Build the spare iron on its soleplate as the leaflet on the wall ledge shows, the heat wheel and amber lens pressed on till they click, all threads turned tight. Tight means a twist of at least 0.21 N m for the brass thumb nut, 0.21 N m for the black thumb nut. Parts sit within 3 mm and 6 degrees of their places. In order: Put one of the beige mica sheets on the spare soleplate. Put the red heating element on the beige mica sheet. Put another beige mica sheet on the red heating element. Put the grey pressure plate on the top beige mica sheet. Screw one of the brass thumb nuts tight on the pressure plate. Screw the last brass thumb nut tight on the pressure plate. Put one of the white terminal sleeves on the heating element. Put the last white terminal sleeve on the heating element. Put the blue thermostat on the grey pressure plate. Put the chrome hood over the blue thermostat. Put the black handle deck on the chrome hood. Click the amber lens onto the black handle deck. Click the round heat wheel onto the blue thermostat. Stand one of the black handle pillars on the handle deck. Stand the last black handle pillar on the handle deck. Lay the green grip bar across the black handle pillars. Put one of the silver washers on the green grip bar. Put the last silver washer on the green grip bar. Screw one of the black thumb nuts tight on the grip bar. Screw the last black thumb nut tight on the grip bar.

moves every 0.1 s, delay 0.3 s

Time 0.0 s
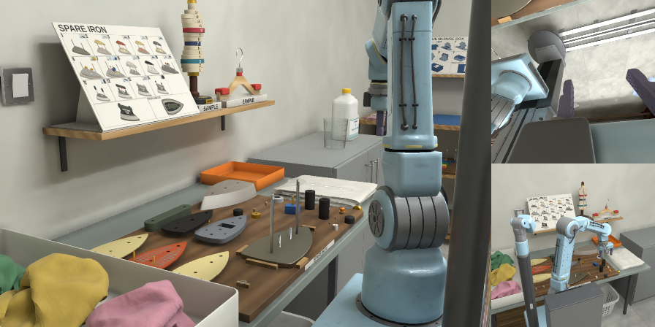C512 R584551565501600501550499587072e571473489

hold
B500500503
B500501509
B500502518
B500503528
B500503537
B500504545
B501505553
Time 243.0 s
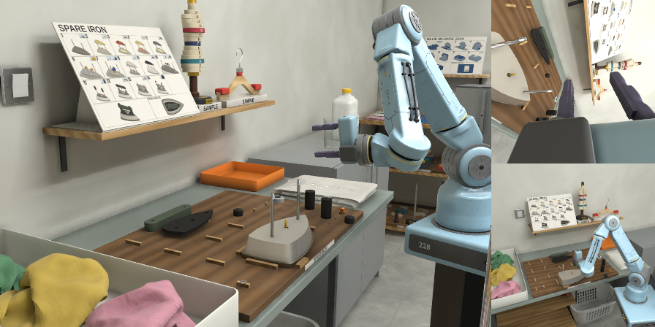C512 R540557543412511546490401506050e590490569

R500500500
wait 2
B501500499
B503501493
B507502484
B512503474
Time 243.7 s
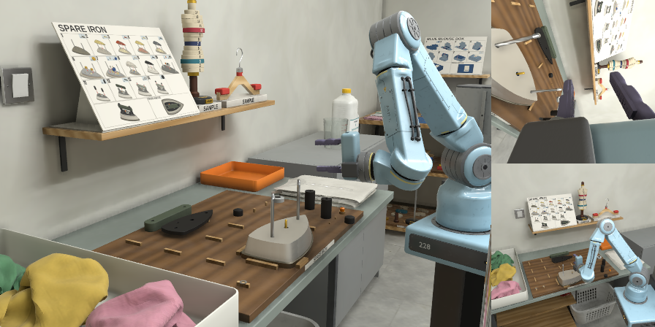C512 R541565542412508546493400504050e588492562

B517505465
B521507456
B524509448
B527511441
B531514435
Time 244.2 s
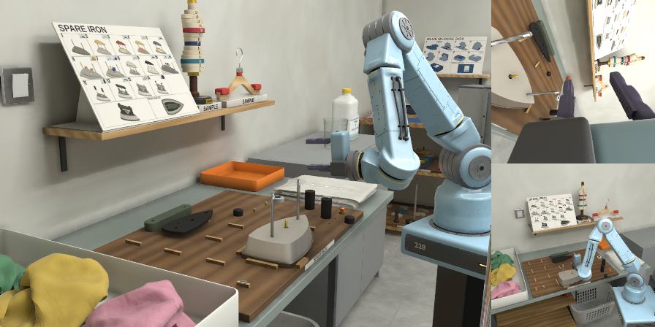C512 R536565546414508551493400505050e583492563

B533517430
B534520426
B534522424
B534525422
B534528419
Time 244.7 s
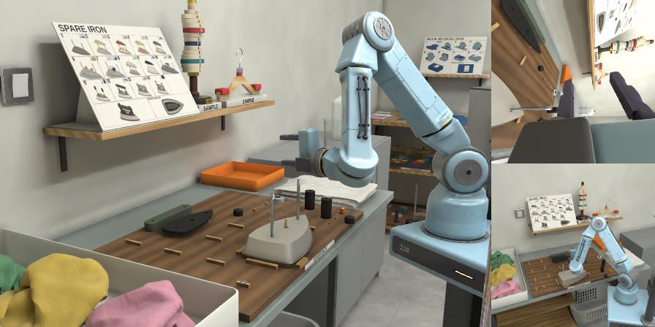C512 R521565561430508571494400506050e571492566

B532529420
B529531422
B525532424
B522531429
B519528434
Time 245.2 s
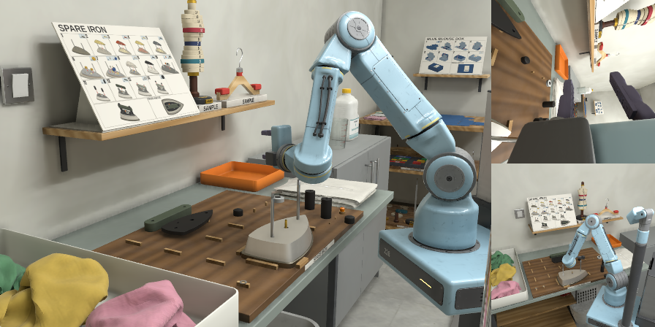C512 R511565579454508588497400508050e561492569

B516526439
B513525445
B509522454
B507518462
B505513470
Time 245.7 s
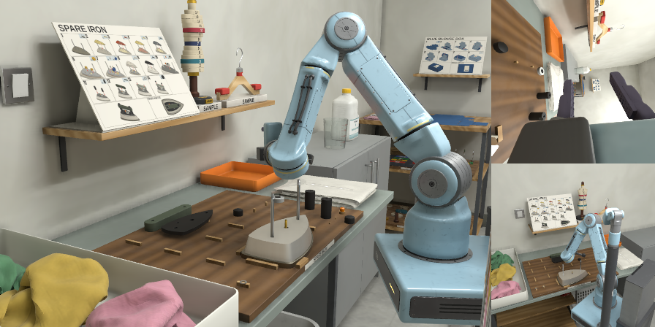C512 R512565592477508597499400508050e558492570

B503509479
B502505489
hold
hold
hold
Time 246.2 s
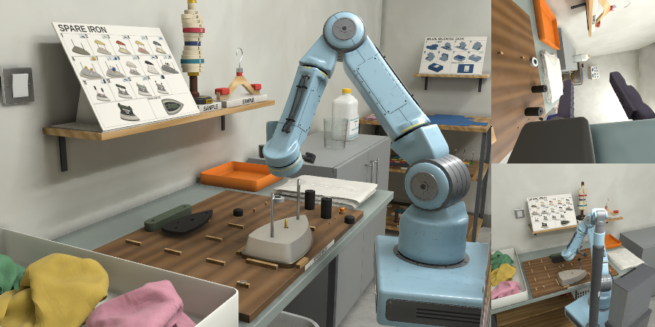C512 R518565600492508599500400508050e559492571

hold
R493499501496494499500e510494500
R486500501491487498522e521489501
R484506500486480496500
R482513499483475493500
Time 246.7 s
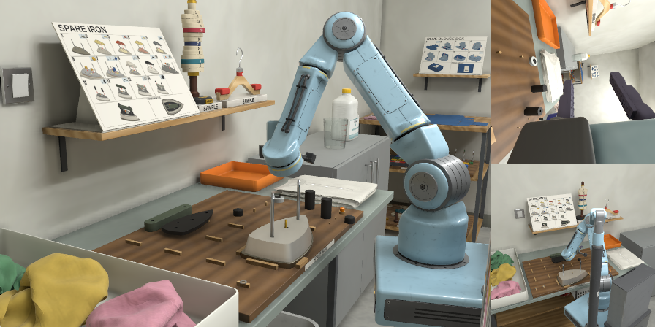C512 R518565600493508599500400508050e559492571

R484516499483473491500
R485517499484473490500
R485518498485474488500
R485519498485474487500
R484522498485476484500
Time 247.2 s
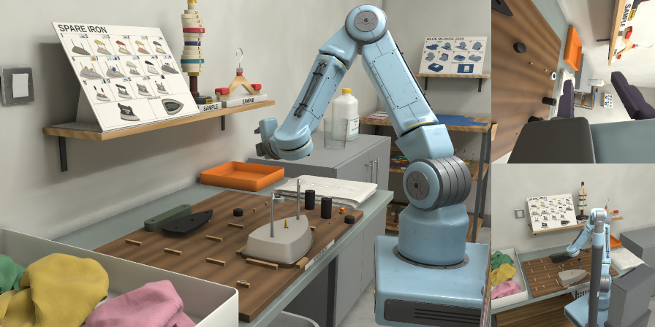C512 R509569601460534585482406529056e575488576

R484524499486478481500
R482524500488482482500e492509511
R484523500491489484500e483512511
R485522501493492484500e480517514
R484524501492494482500e475521515
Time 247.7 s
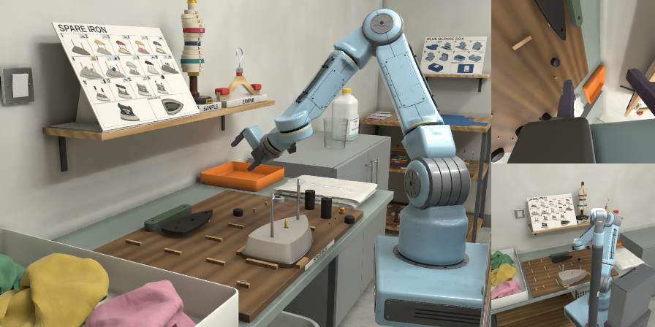C512 R501581600445568549442427536072e587490586

R481528503492499480500e465528515
R478533502492502477500e454534513
R477535502491504476500e448538507
R475535502491506476500e445544503
R473533502492506479500e448548500
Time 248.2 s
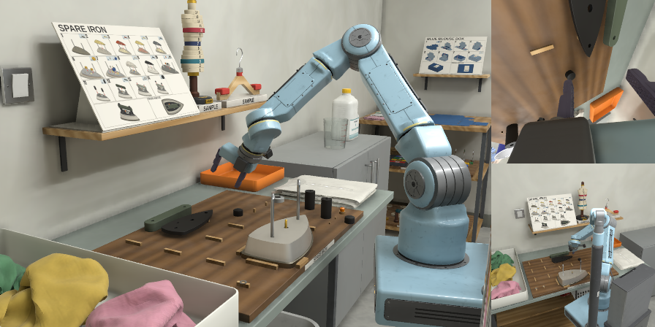C512 R491594602466589530418457537072e573501593

R473527502495504486500
R478518503497502493500
R488507502499501497500
R496502501
hold
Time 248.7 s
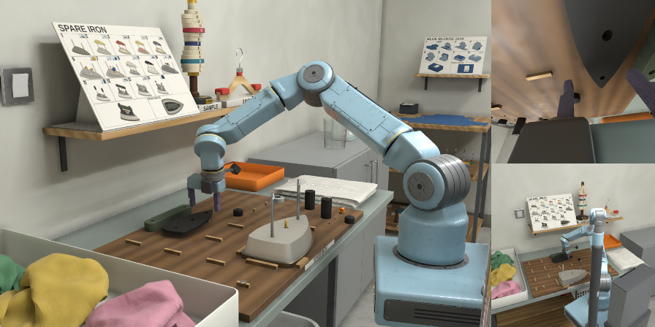C512 R479611603504599517413496548072e546524595

hold
hold
hold
hold
R500503501
R501507502
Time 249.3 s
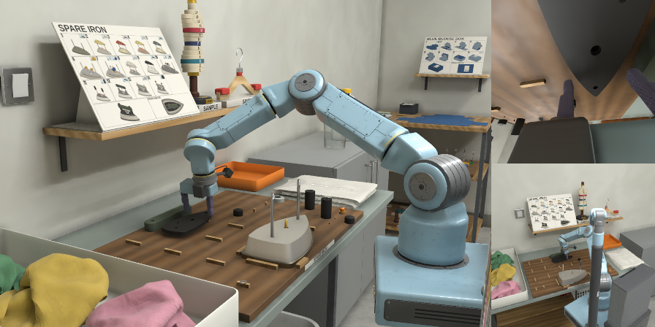C512 R474614603509598515413500550072e542528594

R501510502
R500510500
R499507500
R499504500500500500460
R499502501500500500460
R499501500500500500460
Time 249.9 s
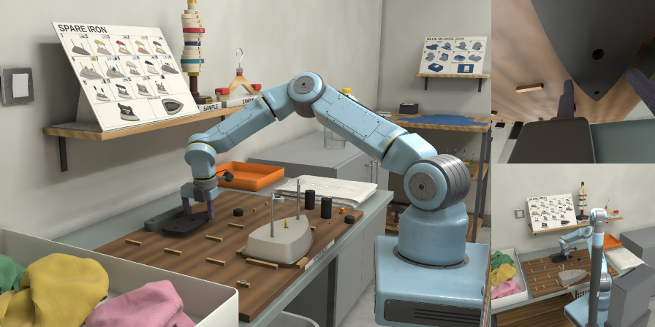C512 R474618604509598515413500550072e542530595

R500500500500500500460
R500500500500500500490
R500500500500500500490
R500500500500500500490
hold
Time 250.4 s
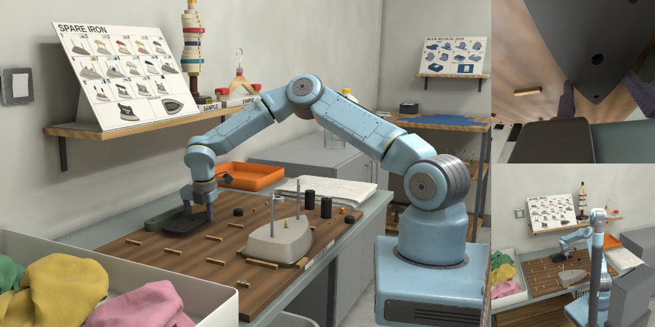C512 R474619604509598515413500550064e541531595

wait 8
R500501500
hold
hold
R500489500
R503477498
R521471486e521470499
R541472473e533459500
R549471468499501500500e537455496
R546469468499501500500e536457490
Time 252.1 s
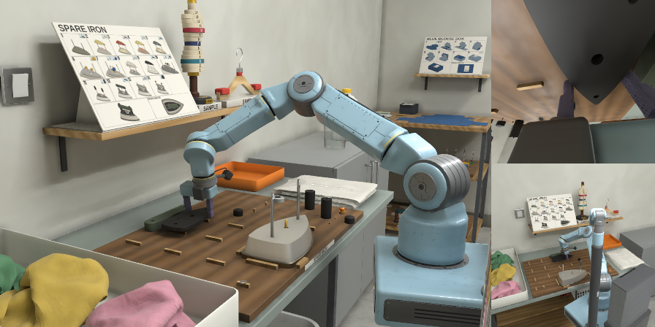C512 R474616604509598515413500550064e542527594

R544468470e536460487
R544466470
R543467471499501500500
R543467471
R543467471499501500500
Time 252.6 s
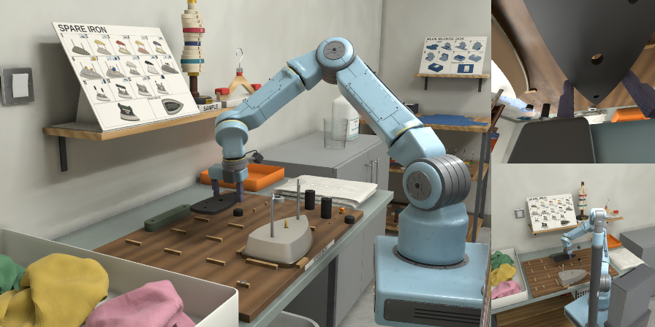C512 R497599588508599515413500550064e561505590

R542469471e541468469
R540475473499501499500
R533487478
R522495484
R511498493
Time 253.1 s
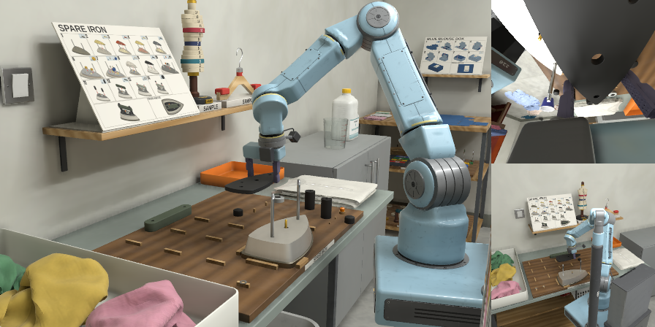C512 R521581571508599514414500551064e583484575

hold
R499500500
hold
hold
hold
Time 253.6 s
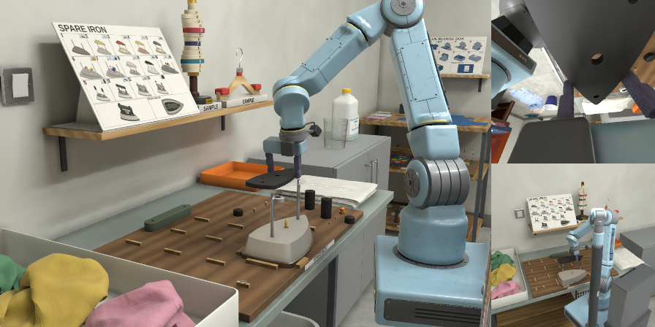C512 R531578565509599514414501551064e591479566

hold
R507502497500500501500
R514504495501499501500
R514504495
R510504496501500501500
R505502498
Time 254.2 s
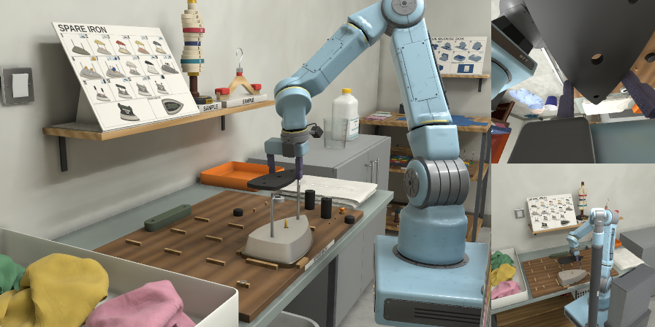C512 R533579564509599514414501551064e591478565

R502500499500500500500
hold
hold
R500501500
R500503500
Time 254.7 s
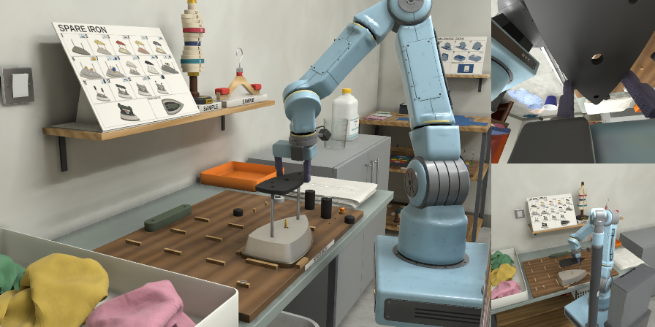C512 R537580562508598515414499551064e594476561

R500505500
R500505500
R500505500
R500505500
R500505500
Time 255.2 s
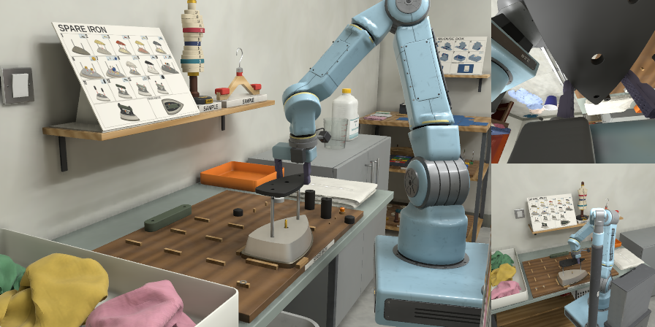C512 R537581562509598515414500551064e593477562

R499505500
R500505500
R500505500
R500504499
hold
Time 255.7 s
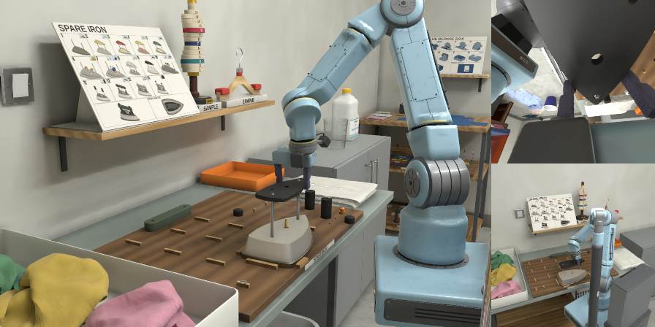C512 R536585562508598515414500550064e591478564

hold
hold
R500511500
R500521500e484511517
R500526500e481514519
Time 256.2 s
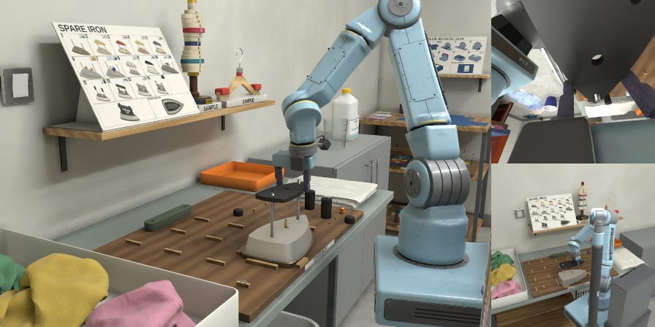C512 R537586562508599515414500551064e589479566

R500526500
R500525499
R500524500
R500523500
R500521500
